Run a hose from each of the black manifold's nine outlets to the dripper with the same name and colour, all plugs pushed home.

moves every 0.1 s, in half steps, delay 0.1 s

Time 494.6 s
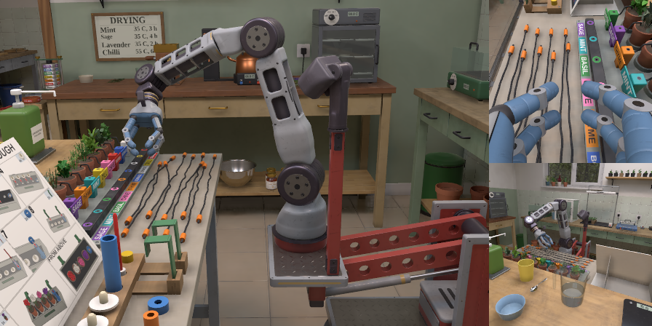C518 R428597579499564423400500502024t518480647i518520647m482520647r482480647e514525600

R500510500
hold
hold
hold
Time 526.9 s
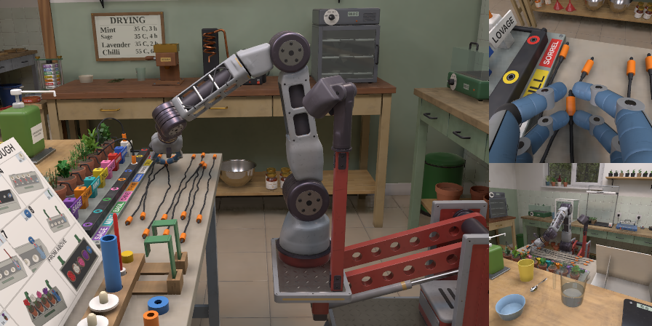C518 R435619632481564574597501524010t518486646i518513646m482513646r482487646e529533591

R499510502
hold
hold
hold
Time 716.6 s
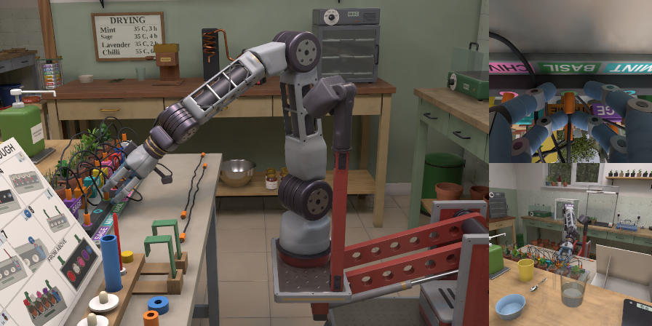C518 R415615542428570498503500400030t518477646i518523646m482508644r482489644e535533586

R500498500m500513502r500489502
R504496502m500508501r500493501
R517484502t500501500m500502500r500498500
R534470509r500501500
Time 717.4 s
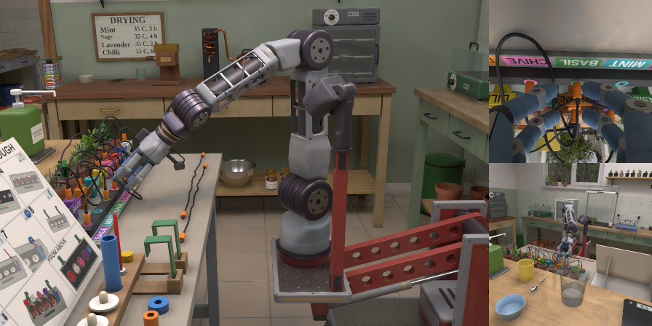C518 R425606547430571498506503400026t519479646i518521646m482521647r482479647e547532593

R570456603532472465500
R564464611537468461500
R557472619539466460500
R552478620541466461500
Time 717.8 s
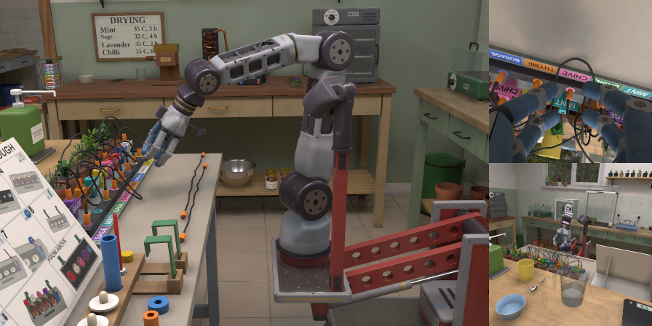C518 R441596569449586504529521407026t519479646i518521646m482521647r482479647e563534598

R545486624542466459500
R541494624542466459500
R537498626542466459500
R534502624542466459500
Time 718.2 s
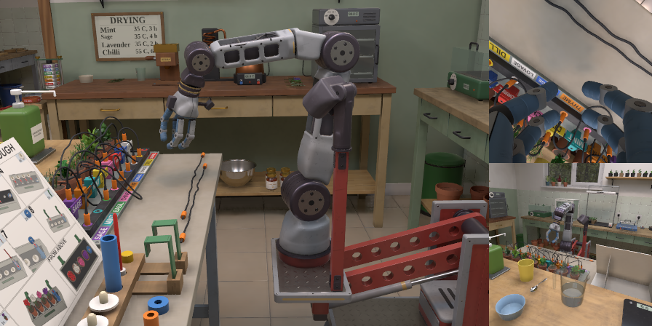C518 R450594591468593516554532422026t519479646i518521646m482521647r482479647e563534595

R531508625543468457500
R527514623545468458500
R526520622544466460500
R523526619542466459500
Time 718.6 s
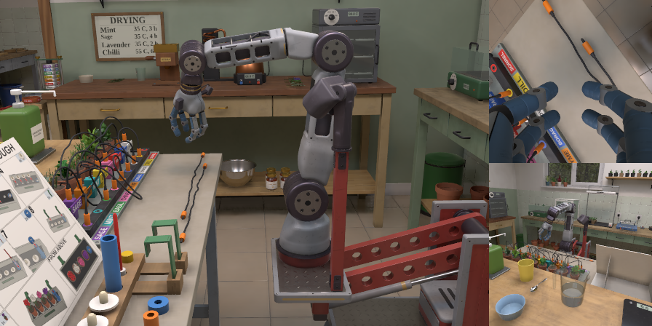C518 R457595616488592537579532447026t519479646i518521646m482521647r482479647e559533591

R521534618542466459500
R519542614542466459500
R517552604540468463500
R511562590537470465500
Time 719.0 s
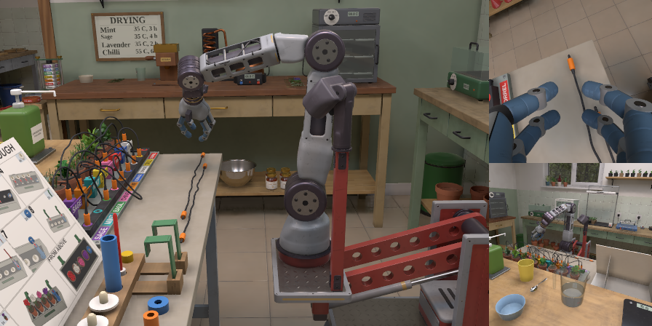C518 R462601640500580559595518475026t519479646i518521646m482521647r482479647e554533590

R506562562530476473500
R502556535522482480500
R500534513513490489500
hold
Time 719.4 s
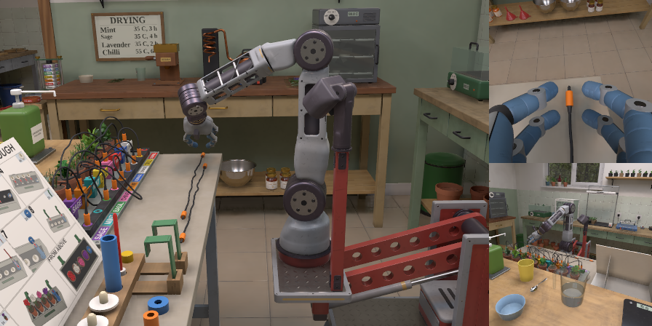C518 R464612653503566575600502494026t519479646i518521646m482521647r482479647e547532591

R499502502
hold
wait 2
R500504504t500501500i500499500m500498500r500502500
R499508511502502501500t500504500i500496500m500495500r500506500
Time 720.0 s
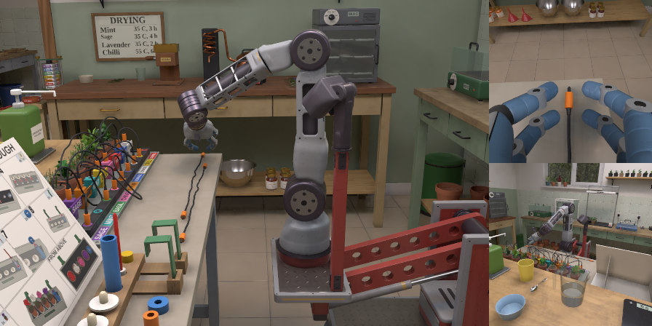C518 R464614654503565576600500496026t519479646i518521646m482521647r482479647e546532591

R498512512m500495500
R498512512t500504501i500496501m500495500
R497510510t500501500i500499500m500498499r500502499
R497510510500502500500t500508497i500489496m500488495r500513495
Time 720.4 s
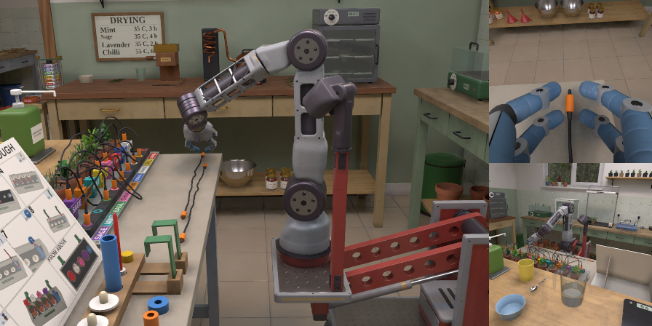C518 R463616656504564577600500495018t519483647i518517646m482516647r482485647e543532592

R498510508t500502500i500498500m500499500r500501500
R499512506
R500516504r500494502
R500522504
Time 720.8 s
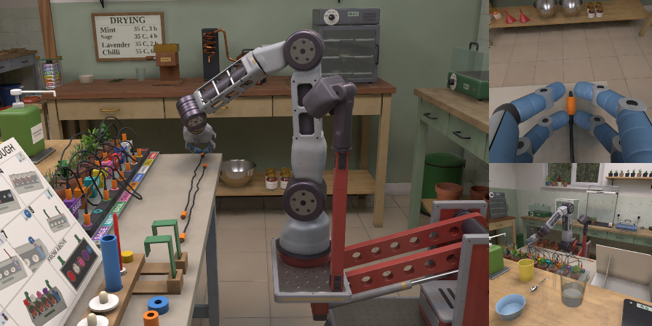C518 R463618658504564577600500494011t519487646i518513646m482512646r482489646e541532592

R500520504
R501516503
hold
R500504500
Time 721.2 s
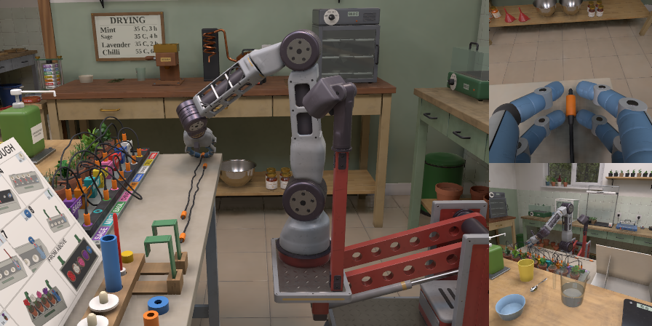C518 R463621659504564577600500494013t519486647i518514647m482514646r482485646e539532593

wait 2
Rt500492500i500508500m500482491r500519491
Rm500481491r500520491
hold
Rm500487494r500513494
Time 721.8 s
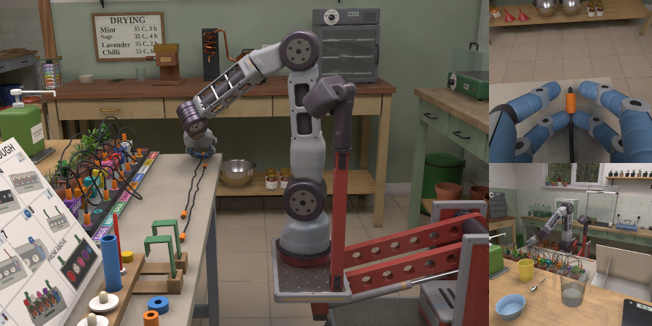C518 R463622659505564577600500494023t519480647i518519647m482509644r482491644e539532593

hold
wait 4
R498484499
R496464495499502502500
R490442490493508510500
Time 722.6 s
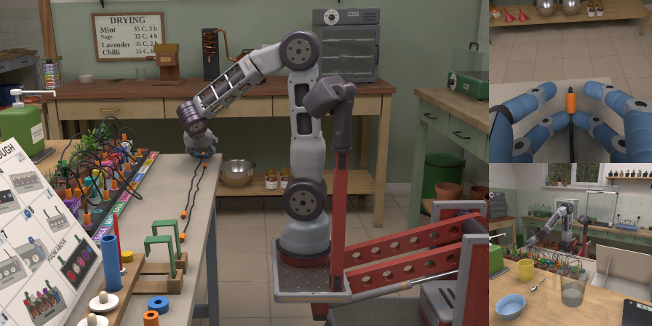C518 R463621659505564577600500494029t519478647i518522647m482509644r482491644e539532593

R479430484485518519500
R471424478477530531500
R461428470469538540500
R455436465467542546500
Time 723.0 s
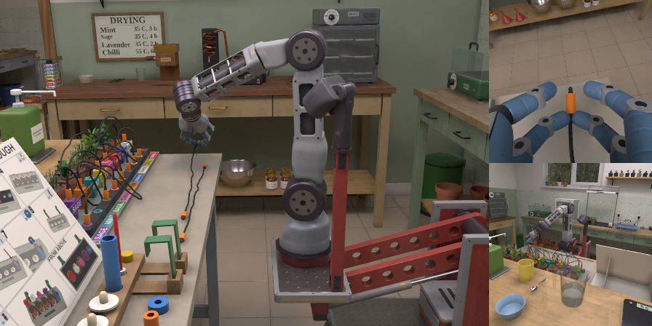C518 R459608655505571570598511482029t519478647i518522647m482509644r482491644e543532592

R450444462467544546500
R445452459467544546500
R442458456464542547500
R437466453464542547500
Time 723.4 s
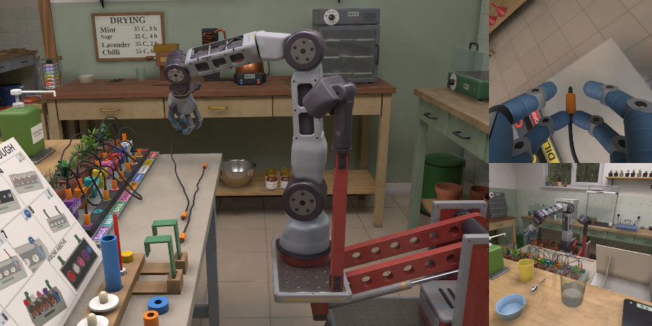C518 R448596646496587549577534446029t519478647i518522647m482509644r482491644e541532592

R435472452465542545500
R431478450467542546500
R430482449466542547500
R425490449464542547500
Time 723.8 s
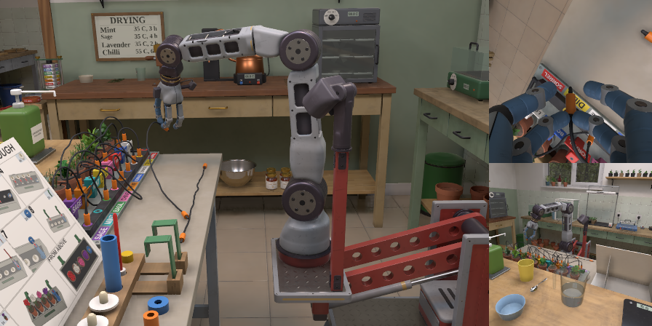C518 R436591637482593532549537421029t519478647i518522647m482509644r482491644e539532593

R422496450464542547500
R420506451464542547500
R419514452466542547500
R420526460468540544500
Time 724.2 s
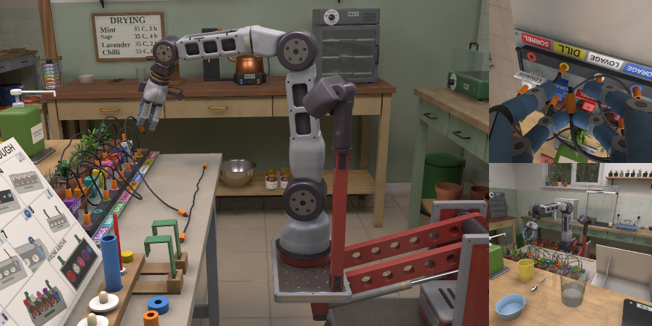C518 R420590626460590519512526404029t519478647i518522647m482509644r482491644e537532593

R425532467470536539500
R439536479476528533500
R457532486482520525500
R480520496491512513500
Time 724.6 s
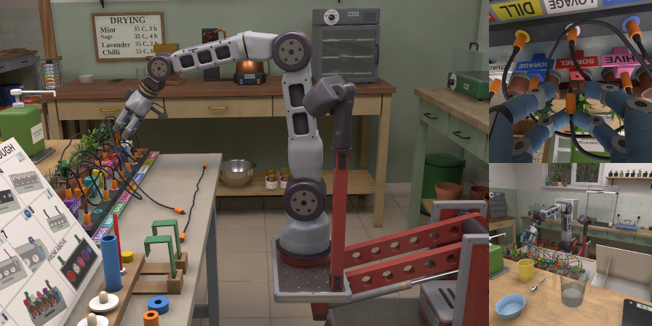C518 R404595619441580514483505402028t519478647i518522647m482509644r482491644e533533594

hold
hold
hold
hold
